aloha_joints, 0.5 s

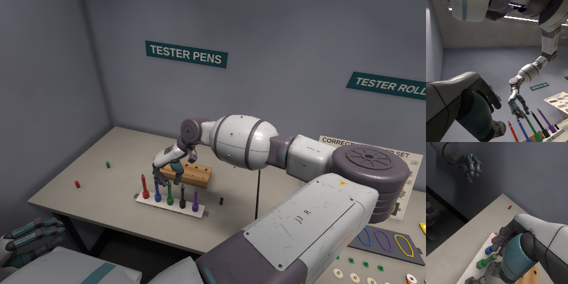R joints 119 47 -107 115 109 -52 -40, 574 -71 994, 2 -11 -99, -14 98 -11, 22, tips 21 37 153, 33 79 155, 9 79 155. L joints -36 9 16 137 147 -50 -123, 293 176 966, 78 -57 -26, -21 15 -96, 30, tips 22 -33 154, 30 -83 155, 6 -84 154. Torso joints 487. Base. Camera 74 -304 1598, 79 13 -60, 23 -97 8
[-0.620, 0.159, 0.278, 2.395, 2.561, -0.865, -2.146, 0.25, 0.022, -0.033, 0.154, 0.030, -0.083, 0.155, 0.006, -0.084, 0.154, 2.083, 0.824, -1.873, 2.005, 1.902, -0.900, -0.694, 0.18, 0.021, 0.037, 0.153, 0.033, 0.079, 0.155, 0.009, 0.079, 0.155, 0.487, 0.000, 0.000, 0.000]

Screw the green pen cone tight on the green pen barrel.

[-0.621, 0.159, 0.278, 2.392, 2.562, -0.867, -2.147, 0.25, 0.022, -0.033, 0.154, 0.030, -0.083, 0.154, 0.006, -0.083, 0.154, 1.989, 0.641, -1.765, 1.801, 2.105, -1.413, -1.634, 0.18, 0.021, 0.037, 0.153, 0.033, 0.079, 0.155, 0.009, 0.080, 0.155, 0.488, 0.000, 0.000, 0.000]
